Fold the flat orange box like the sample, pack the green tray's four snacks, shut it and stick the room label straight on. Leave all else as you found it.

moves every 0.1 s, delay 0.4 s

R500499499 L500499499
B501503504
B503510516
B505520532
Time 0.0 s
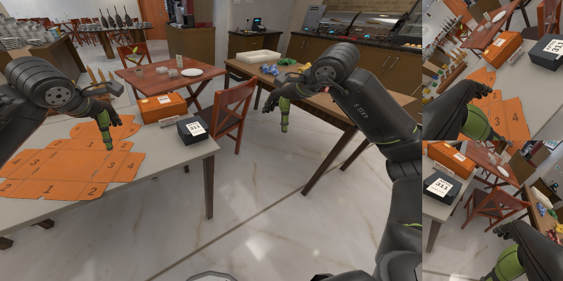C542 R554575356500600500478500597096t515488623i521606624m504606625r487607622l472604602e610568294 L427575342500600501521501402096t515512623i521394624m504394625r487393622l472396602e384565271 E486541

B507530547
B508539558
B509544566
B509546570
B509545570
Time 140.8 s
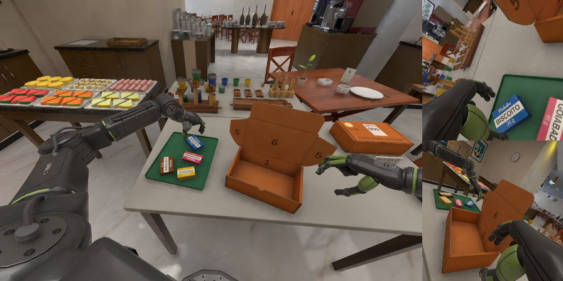C542 R587599308461590519458464583052t515513624i524581625m506580625r490540566l479539559e627573205 L482617388490599514419500441072t515496625i524410625m507410626r490460566l479461559e408574320 E525542

R516496493495509515500
R516498495495510515500
R516499496495510515500
R516499499495510515500
R516500501494509514500
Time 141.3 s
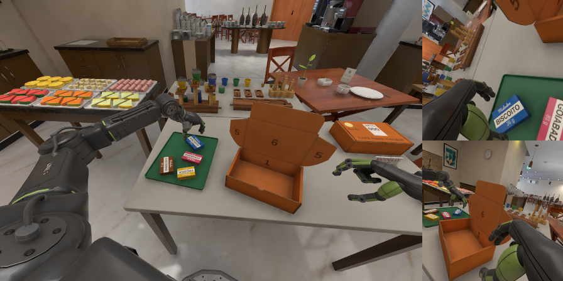C542 R594597304441578520484465592052t515513624i524581625m506580625r490540566l479539559e627571197 L482617388490599514419500441072t515496625i524410625m507410626r490460566l479461559e408574320 E525542

R515502503494509514500
R514503505495510515500
R513504507495510515500
R513504508495510514500
R512504508495510514500
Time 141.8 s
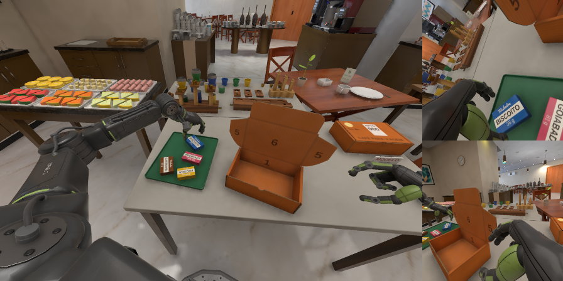C542 R603597303426562525510473596052t515513624i524581625m506580625r490540566l479539559e626572194 L482617388490599514419500441072t515496625i524410625m507410626r490460566l479461559e408574320 E525542

R512504508495510515500e497512502
R511504507495509515500e497513504
R511504506495509514500e497512502
R507501504497506508500
hold
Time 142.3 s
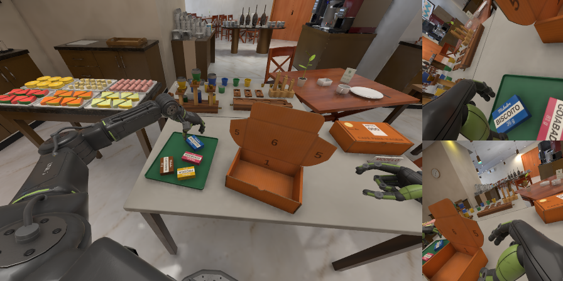C542 R610598308417543535534489593052t515513624i524581625m506580625r490540566l479539559e625576195 L482617388490599514419500441072t515496625i524410625m507410626r490460566l479461559e408574320 E525542

hold
R499499499500500500500
L500501499
L500509499
L500518499
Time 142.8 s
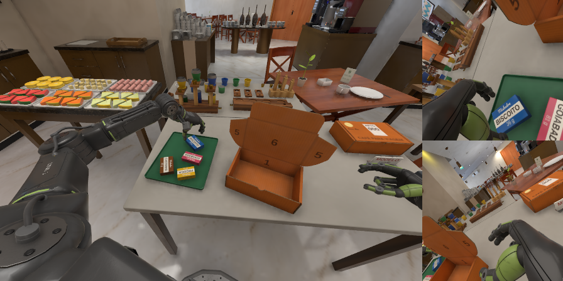C542 R614599310415531542544500590052t515513624i524581625m506580625r490540566l479539559e625579195 L482617388490599514419500441072t515496625i524410625m507410626r490460566l479461559e408574320 E525542

L501522500
L501521500
L500518499
R499499499 L500514499
L500507499
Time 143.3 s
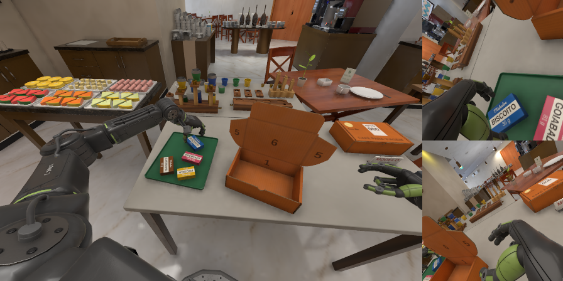C542 R614599310415531542545500590052t515513624i524581625m506580625r490540566l479539559e625579195 L482624388490599514419500441072t515496625i524410625m507410626r490460566l479461559e408577319 E525542

hold
hold
Lt500496500i500506500m500505500
hold
Lt500495500i500506500m500505500
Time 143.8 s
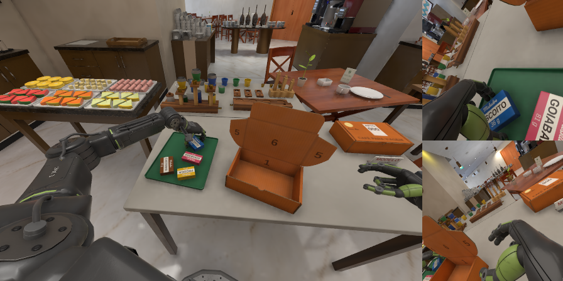C542 R613599310415531542545500590052t515513624i524581625m506580625r490540566l479539559e625579195 L483630388490599514419500441072t515496625i524410625m507410626r490460566l479461559e409579319 E525542

Lt500496500i500506500m500505500
Lt500496500i500505500m500505500
Lt500496500i500505500m500505500
Lt500496500i500505500m500505500
Lt500496500i500505500m500505500
Lt500501500i500499500m500506500
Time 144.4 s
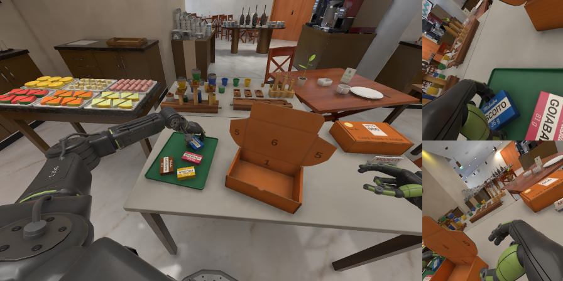C542 R613600310415531542545500590052t515513624i524581625m506580625r490540566l479539559e625579195 L483630388490599514419500441057t515490625i524419625m506418626r490460566l479461559e409579319 E525542

Lt500496500i500501500m500501499
Lt501490499i500503500m500502499r500499498l500499499
Lt501484498i500506499m500504498r500500497l501500497
Lt501487498m500506498
Lt500487498i499508499m500508498r500500497l501500497
Lt500487499r500500497
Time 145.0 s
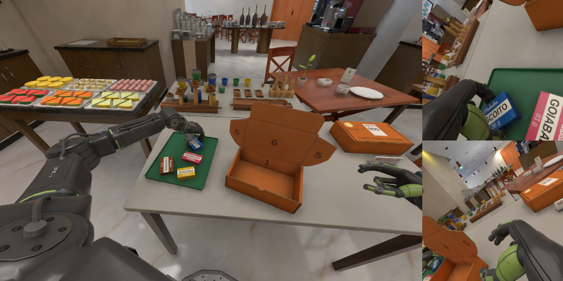C542 R613599310415531542545500590052t515513624i524581625m506580625r490540566l479539559e625579195 L483630388490599514419500441053t515489625i524422625m506422626r490460566l479461559e409579319 E525542

Lr500500497l500500498
Lr500500497l500500498
L499497500
L499488500r500499497l500499498
L499476499
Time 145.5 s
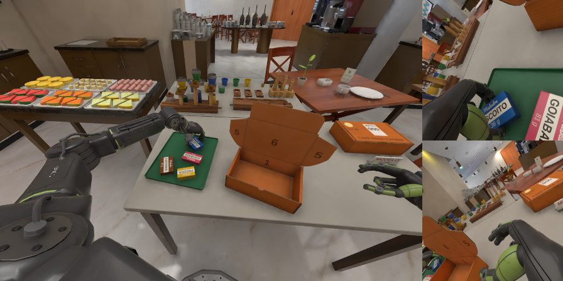C542 R613599310415531542545500590052t515513624i524581625m506580625r490540566l479539559e625579195 L483630388490599514419500441049t515487624i524423625m507423625r491460562l479461555e409579319 E525542

L500460499501501500500
L502450497500504500500r499499498l500499499
L510451488500510500500
L519459476500516500500
L527476466500519500500
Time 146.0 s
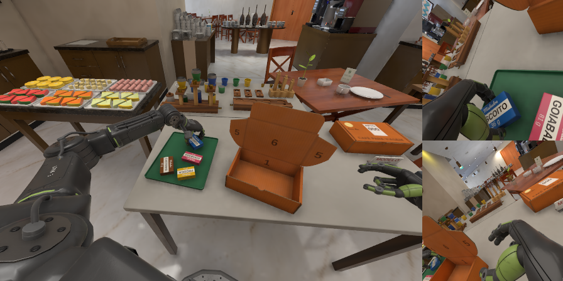C542 R613599310415531542545500590052t515513624i524581625m506580625r490540566l479539559e625579195 L482623388490599514419500441049t515487624i524423625m507423625r491459558l479460552e408576319 E525542

L533490459499520500500m499507499r500498499l500499499e504498503
L536499456499520500500e508501505
L536500457500520500500e511504506
L537501457500520500500e516506508
L538500459499520499500e521506510
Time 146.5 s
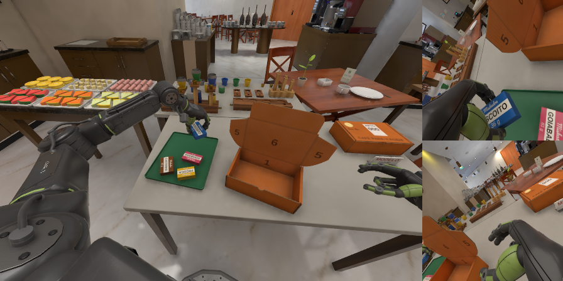C542 R613600310415531542545500590052t515513624i524581625m506580625r490540566l479539559e625579195 L491604377494598517407500463049t515487624i524423625m507423625r490459556l478459551e410572321 E525542

L541500463499519499500
L545499468500519499500
L549499473500520500500
L550499478499520500500
L551499480500519499500
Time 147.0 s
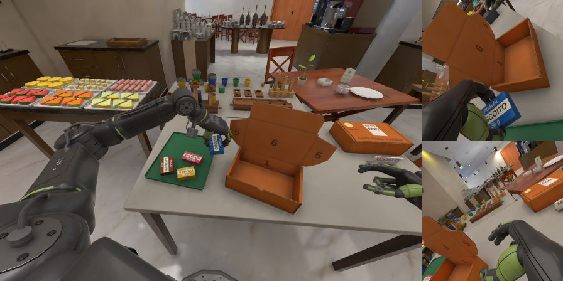C542 R613600310415531542545500590052t515513624i524581625m506580625r490540566l479539559e624579196 L511605354500598517400500499049t515487624i523423625m506423625r490457556l478458551e419575326 E525542

L551499479500518499500
L551499479500511499500e550498505
L550501481
L545510485500500500500
L537517490
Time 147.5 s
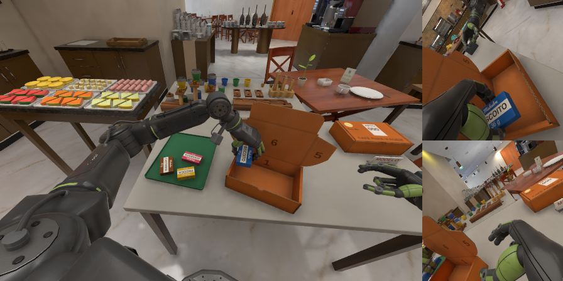C542 R613600310415531542545500590052t515513624i524581625m506580625r490540566l479539559e624579195 L538605340506598516406500535049t515487624i523423625m506423625r490457556l478458551e445578332 E525542

L521513495
hold
hold
hold
hold
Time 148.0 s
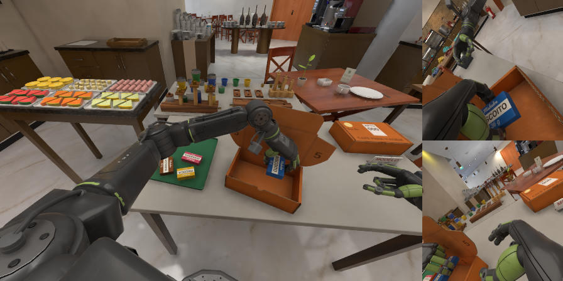C542 R613600310415531542545500590052t515513624i524581625m506580625r490540566l479539559e624579196 L562610331506599515409499541049t515487624i523423625m506423625r490457556l478458551e465579330 E525542

hold
L499516500
L499532501
L499539501
L499536501
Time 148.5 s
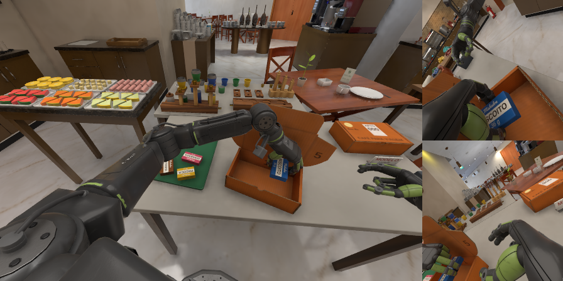C542 R613600310415531542545500590052t515513624i524581625m506580625r490540566l479539559e624579195 L563610331507599516409500541049t515487624i523423625m506423625r490457556l478458551e465579330 E525542

L499527500
L499515500
L499505500
hold
hold
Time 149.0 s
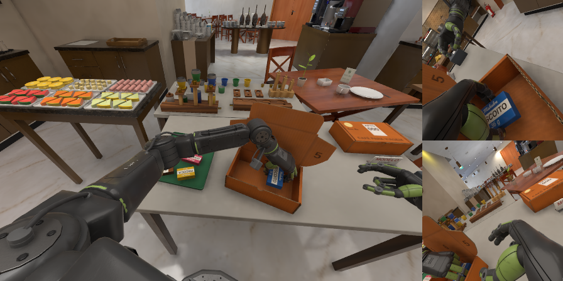C542 R613600310415531542545500590052t515513624i524581625m506580625r490540566l479539559e624579195 L563627332507599515409500541049t515487624i523423625m506423625r490457556l478458551e464588327 E525542

L498499499t500490499i500505499m500505499
Lt500497500i500502500m500502500
Lt500501500i500499500m500499500
Lt500503500i500497500m500497500
Lt500504500i500495500m500495500
Lt500506500i500491500m500491500r500502504l500502504
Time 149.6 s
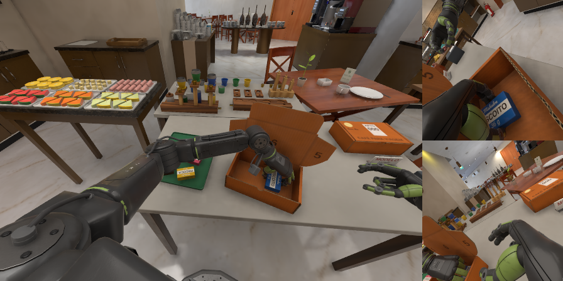C542 R613600310415531542545500590052t515513624i524581625m506580625r490540566l479539559e624579195 L563630332507599516409500541050t515487624i524423625m506423625r490457556l478458551e463589327 E525542

Lt500503500i500493500m500494500l500501503
Li500496500r500502507l501502506
L499497500t500499500r500500504
L499486500r500500503l500500503
L499474500r500500502l500500502e502485506
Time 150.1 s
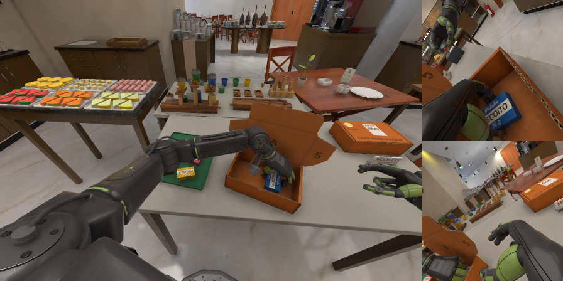C542 R613600310415531542545500590052t515513624i524581625m506580625r490540566l479539559e624579195 L563630332507599516409500541063t515493625i524415625m506415626r490458558l478459552e464589327 E525542

L499467500r500500502l500500502
L498466500t500503500i500497500m500496500r500500502
L495460501r500500502
L487457504
L471467508500499500500r500501501l501501501
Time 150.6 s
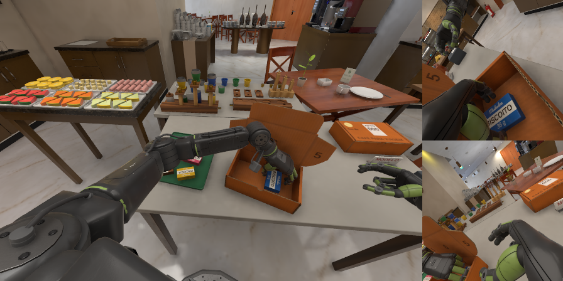C542 R613600310415531542545500590052t515513624i524581625m506580625r490540566l479539559e624579195 L563623332507598516409500541065t515493624i524413625m506414626r490459564l478460558e464584329 E525542

L456483513500497500500
L449493515500494500500
L448498516500492500500
L448499516500491500500e451498495
L448499515500490500500e451496492
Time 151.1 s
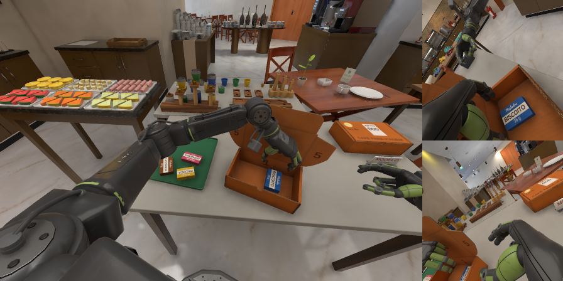C542 R613600310415531542544500590052t515513624i524581625m506580625r490540566l479539559e624579196 L554605335507598516408500540071t515496625i524411625m506410626r490460566l479461559e454577332 E525542

L448499515500490501500e453496489
L448500515499490501500e455496486
L448500514499490500500e455494483
L448500511500491500500
L447502507500491501500
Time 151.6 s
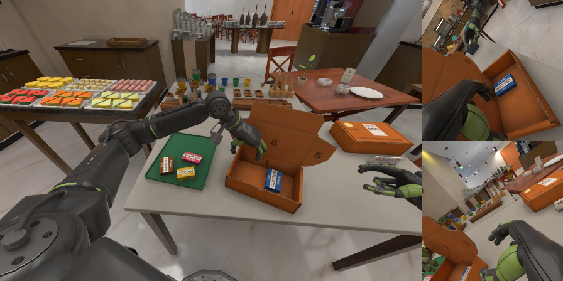C542 R613600310415531542545500590052t515513624i524581625m506580625r490540566l479539559e624579195 L527604345505598517403500525071t515496625i524411625m506410626r490460566l479461560e428576329 E525542

L446503505500490501500
L446503502500490500500
L447504500500490500500
L447504499500491500500
L447504500500491501500
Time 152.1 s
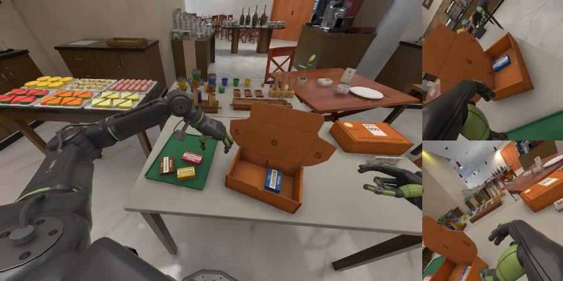C542 R613600310415531542545500590052t515513624i524581625m506580625r490540566l479539559e624579195 L499605352501598517400500507071t515496625i524411625m506410626r490460566l479461560e404572318 E525542

L447504500500490501500
L449508499500491500500
L458519499500494500500
L470528500500497500500
L485521500
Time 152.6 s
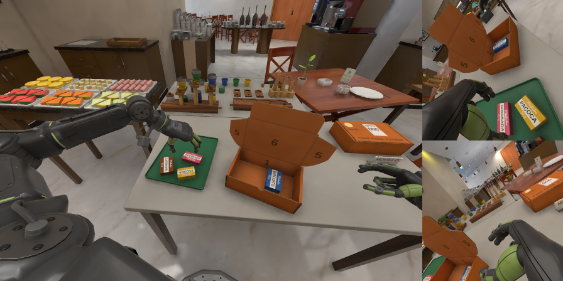C542 R614600311415531542545500590052t515513624i524581625m506580625r490540566l479539559e625579196 L471607353498598517401500488071t515496625i524411625m506410626r490460566l479461560e385560299 E525542

L495508500
hold
hold
hold
hold
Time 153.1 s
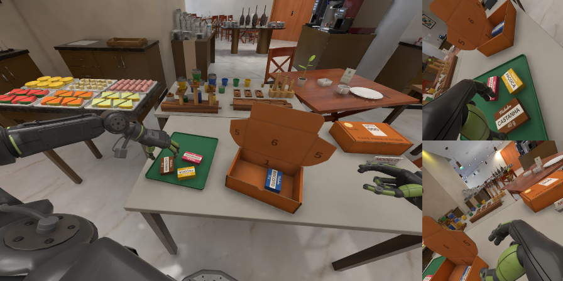C542 R614600311415531542545500590052t515513624i524581625m506580625r490540566l479539559e625579196 L455617354497599517402501481071t515496625i524411625m506410626r490460566l479461560e380553291 E525542

hold
L501499500
hold
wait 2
L500508499
L500518499
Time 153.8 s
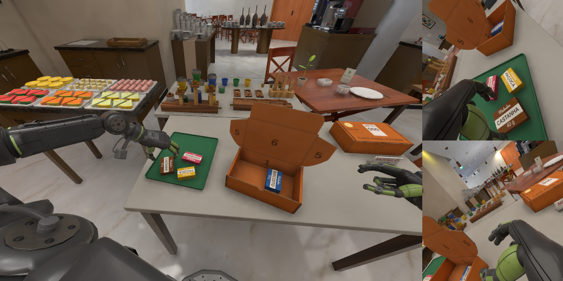C542 R614600311415531542545500590052t515513624i524581625m506580625r490540566l479539559e625579196 L455617354497598517402500481071t515496625i524411625m506410626r490460566l479461560e380553291 E525542

L500523499
L499522500
L499518500
L499514499
L500507499
L500502499
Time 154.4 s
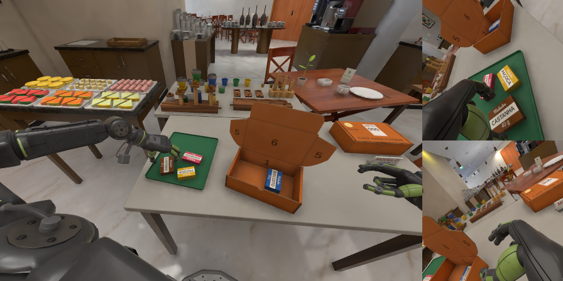C542 R614600311415531542545500590052t515513624i524581625m506580625r490540566l479539559e625579196 L455625354497599517402500481071t515496625i524411625m506410626r490460566l479461560e381555293 E525542

hold
Lt500496500i500506500m500505500
hold
Lt500496500m500505500
Lt500496500i500505500m500505500
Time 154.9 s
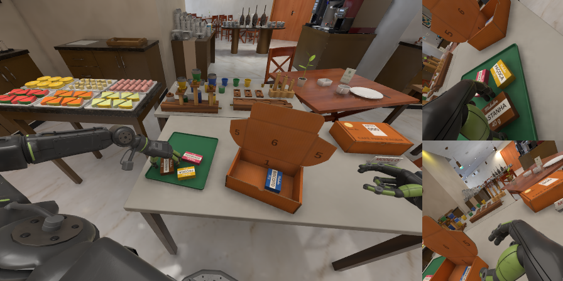C542 R614600311415531542545500590052t515513624i524581625m506580625r490540566l479539559e625579196 L455630354497599517402500481071t515496625i524411625m506410626r490460566l479461560e381557294 E525542

Lt500496500i500505500m500505500
Lt500496500i500505500m500505500
Lt500496500i500505500m500505500
Lt500496500i500505500m500505500
Lt500501500i500499500m500502500
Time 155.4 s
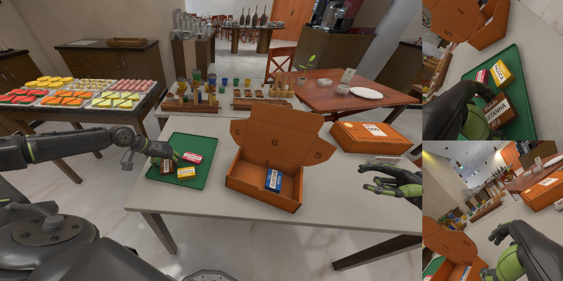C542 R614600311415531542545500590052t515513624i524581625m506580625r490540566l479539559e625579196 L455630354497599517402500481059t515491625i524418625m506417626r490460566l479461560e381557294 E525542

Lt501495500i500501500m500502499r500500499l500499499
Lt501489499i500503500m500503499r500500497l500500498
Lt501485498i499507499m500505498l501500497
Lm500506498r500500497l501500497
Lt500487498i499509499m500508498r500500497
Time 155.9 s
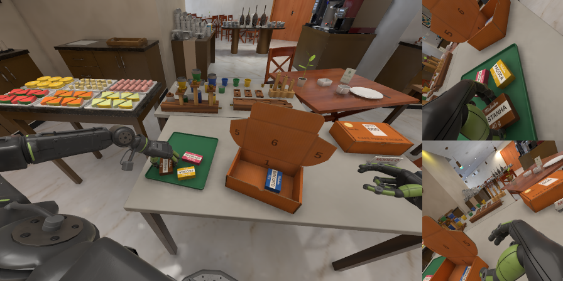C542 R614600311415531542545500590052t515513624i524581625m506580625r490540566l479539559e625579196 L455630354497598517402500481053t515490625i524421625m506422626r490460566l479461560e381557294 E525542

Lt500487499r500500497l500500497
Li500508499r500500497
Lm500507499r500500497l500500498
L500497500t501486498r500499497l500499498
L500488500
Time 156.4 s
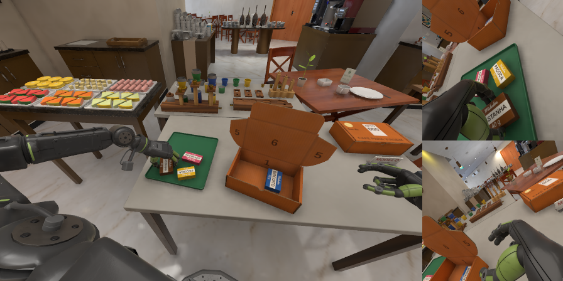C542 R614600311415531542545500590052t515513624i524581625m506580625r490540566l479539559e625579196 L455630354497599517402500481050t515487624i524423625m506422625r490460561l479461556e381557294 E525542

L500476500
L501461499500501500500t501486499r500499499l500499499
L503450499500503500500
L515450499500507500500
L530460499500511500500r499499499l500499499
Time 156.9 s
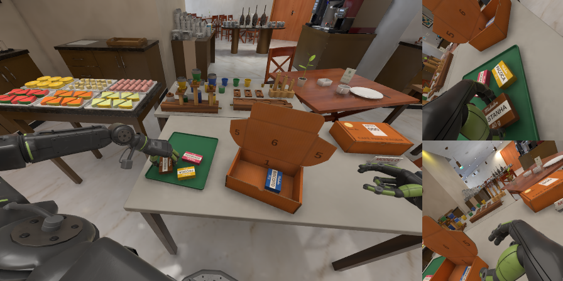C542 R614600311415531542545500590052t515513624i524581625m506580625r490540566l479539559e625579196 L455625354497598517402500481050t515488624i524423625m506423625r490459558l479460553e381555293 E525542

L544477499500513500500
L552491499500513500500e526527539
L556499498499513500500e533527541
L556500499500513500500
L556501498500512500500
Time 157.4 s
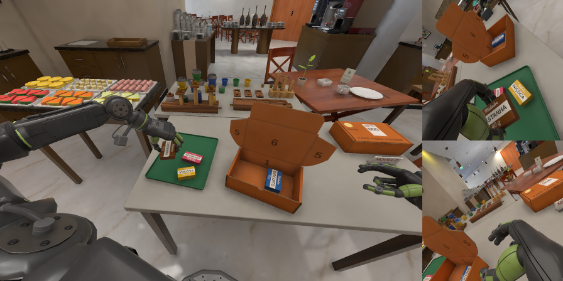C542 R614600311415531542545500590052t515513624i524581625m506580625r490540566l479539559e625579196 L466604353499598518400500496050t515488624i524423625m506423625r490458557l478458551e385559299 E525542

L556500498500512499500
L555500496500513499500
L555500494501513499500
L554499491501513500500e550506524
L554499488500512500500e549503520
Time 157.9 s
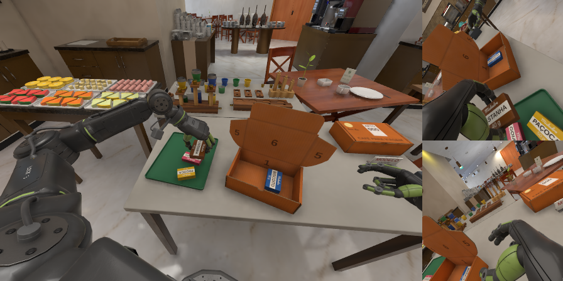C542 R613600311415531542545500590052t515513624i524581625m506580625r490540566l479539559e625579196 L497604352503599517402500519050t515488624i524423625m506423625r490458556l478458551e406573319 E525542

L553499485500508499500e548504515
L552501484500504499500e545503511
L546510487
L538517492
L521513496
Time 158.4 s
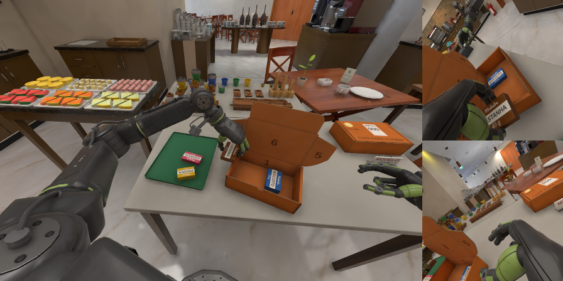C542 R613600310415531542545500590052t515513624i524581625m506580625r490540566l479539559e624579195 L526605346507599516408500540050t515488624i524423625m506423625r490458556l478458551e432577330 E525542

L506504498
hold
hold
hold
L499499500
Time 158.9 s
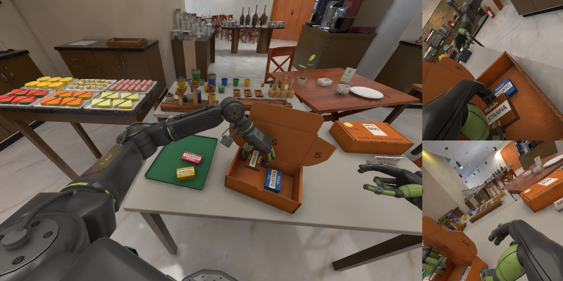C542 R613600310415531542545500590052t515513624i524581625m506580625r490540566l479539559e624579195 L543610341507599515409500541050t515488624i524423625m506423625r490458556l478458551e446579331 E525542

hold
L498499500
L497499500t502485498r500499499
hold
hold
hold
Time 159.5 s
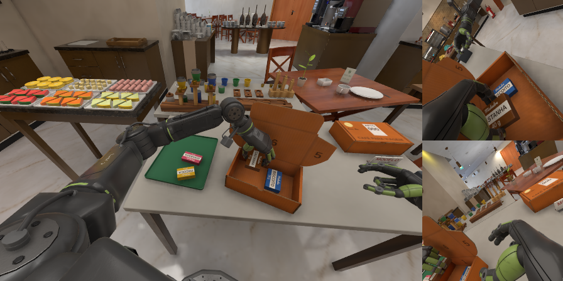C542 R613600310415531542545500590052t515513624i524581625m506580625r490540566l479539559e624579195 L543610341507599516409500541050t515488624i524423625m506423625r490458556l478458551e446579331 E525542

L499516501
L500533502
L500540502
L500536501
L499527500501501500500
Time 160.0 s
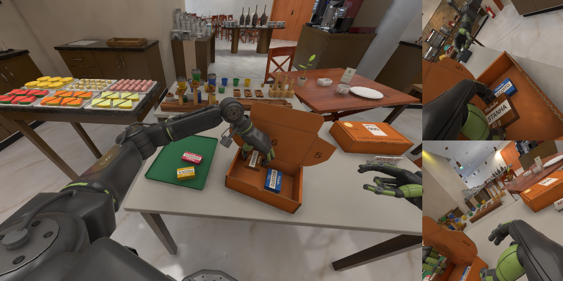C542 R613600310415531542545500590052t515513624i524581625m506580625r490540566l479539559e624579195 L542610342507598516409500541050t516487624i524423625m506423625r490457556l478458551e446580331 E525542

L499516499
hold
L499501500
hold
hold
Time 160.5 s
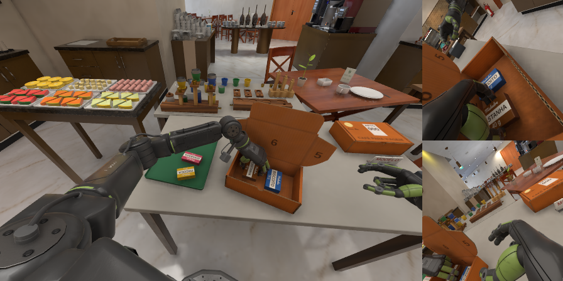C542 R613600310415531542545500590052t515513624i524581625m506580625r490540566l479539559e624579195 L543629343507598516409500542050t516487624i524423625m506423625r490457556l478458551e446588328 E525542

Lt500489499i499505499m500505499
Lt500496500i500502500m500502500
Lt500501500i500499500m500499500
Lt500503500i500497500m500497500
Lt500505500i500495500m500495500
Lt500506500i500491500m500491500r500500503l500502504
Lt500503500i500494500m500494500r500501504l500501503
Lr500502507l501502506
L499497499r500501504l501500503
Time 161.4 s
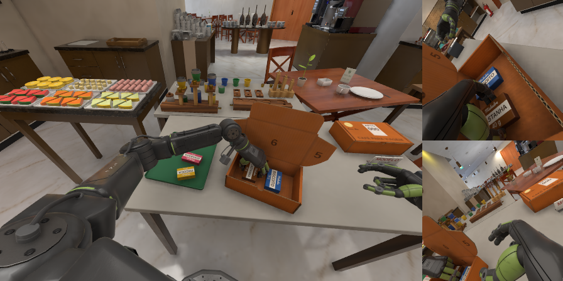C542 R613600310415531542545500590052t515513624i524581625m506580625r490540566l479539559e624579195 L543630343507598516409500542055t516490624i524420625m506420625r490457556l478458551e446588328 E525542

L499486499t499499500r500499504l500500503
L499474500r500500502l500500502
L499468500r500500502
L499468499t500499500i500501500r500502503l501501502
L499470499t500494500i499503500m500503499r500501501l501500501e502484506
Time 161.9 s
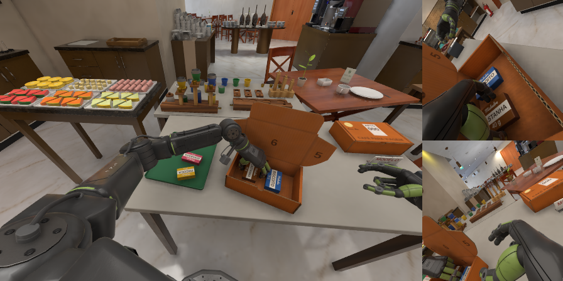C542 R613600310415531542545500590052t515513624i524581625m506580625r490540566l479539559e624579195 L543629343507598516409500542065t515494624i524414625m507413626r490459562l479460557e446588328 E525542

L498473500t500499500i500501500m500501500r500501501
L495475501t500495500i500503500m500503500
L491477502500499500500t500501500i500499500m500500501
L484482503500494500500t500501500i500499500
L479488504500488500500i500499500m500499500
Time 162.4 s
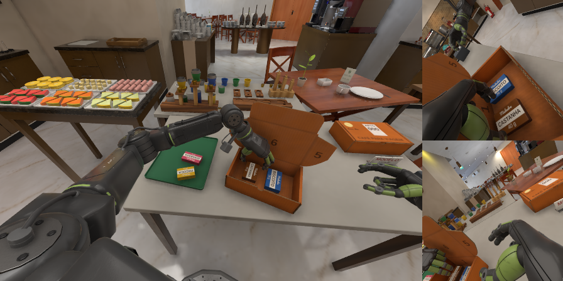C542 R613600310415531542545500590052t515513624i524581625m506580625r490540566l479539559e624579195 L543613343507598516409500542060t515490624i524415625m506415625r490460566l479461559e446580331 E525542

L476493504499484500500
L475496505500482500500
L475498505500482500500
L475499505500482500500
L475500506500481500500
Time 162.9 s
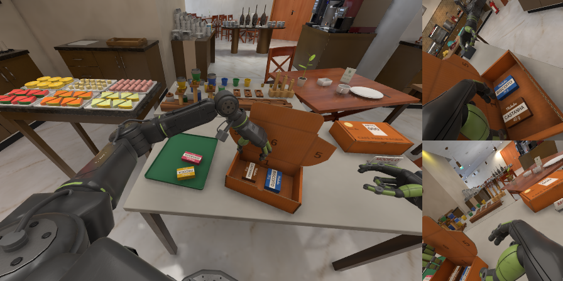C542 R613600310415531542544500590052t515513624i524581625m506580625r490540566l479539559e624579195 L536604344505598517405500531061t515491624i524415625m506415626r490460566l479461559e438576331 E525542

L475500506500481500500
L475499505500482500500
L475499505500482500500
L475500506500481500500
L475500506500481501500
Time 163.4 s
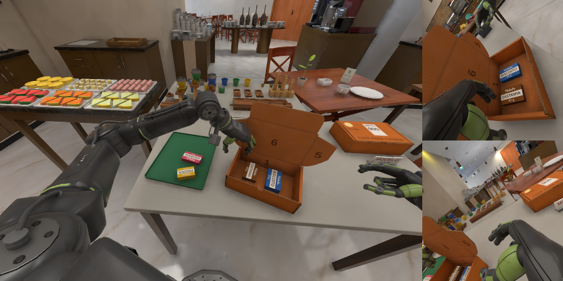C542 R613600310415531542545500590052t515513624i524581625m506580625r490540566l479539559e624579195 L523604348500598517400500496061t515491624i524415625m506415625r490460566l479461559e425576328 E525542

L476500507500482501500e485494494
L476501507500482500500
L476502507500481500500
L476503507500481501500
L476502508500482501500
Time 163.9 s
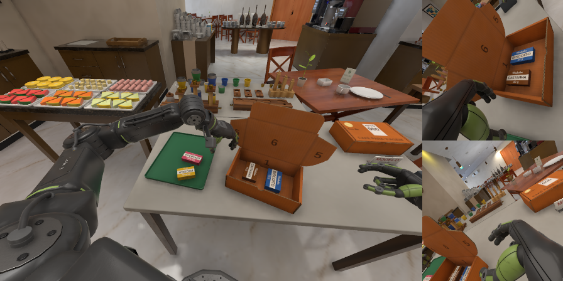C542 R613600310415531542545500590052t515513624i524581625m506580625r490540566l479539559e624579196 L510604352494599516407500462061t515491624i524415625m506415625r490460566l479461559e416574324 E525542

L476503508500482500500
L476503509500481500500
L477504509501481500500
L477505509501482501500
L477506508500482501500
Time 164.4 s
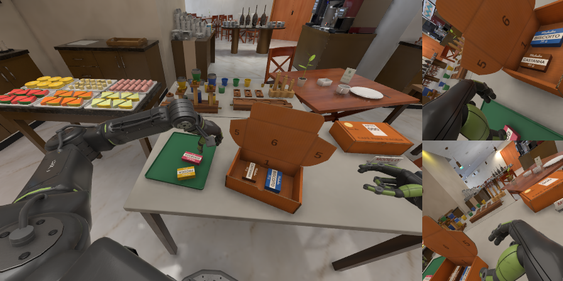C542 R613600310415531542545500590052t515513624i524581625m506580625r490540566l479539559e624579196 L497606357489599513426500433061t515491624i524415625m506415625r490460566l479461559e409573321 E525542

L478509508500483500500
L481512507500485500500
L488518503500491500500
L495520501
L498514499
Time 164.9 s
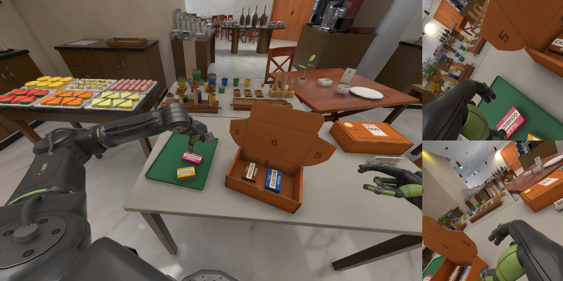C542 R613600311415531542545500590052t515513624i524581625m506580625r490540566l479539559e625579196 L485609362485599508453500412061t515491624i524415625m506415625r490460566l479461559e405573318 E525542

hold
L500499499
hold
hold
hold
